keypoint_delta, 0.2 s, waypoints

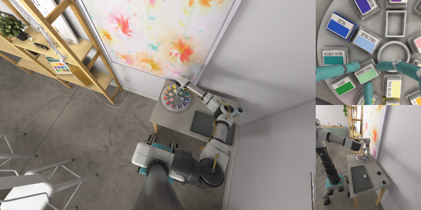R 212 1092 541, 1 100 0, -92 1 40, 34, tips 0 -24 199, 20 11 199, -21 12 199. Base. Camera 1128, 0 93 36, 100 0 0

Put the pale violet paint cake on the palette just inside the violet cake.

R501489499503499498495499502t500499500i501501500m500500500 B500500500
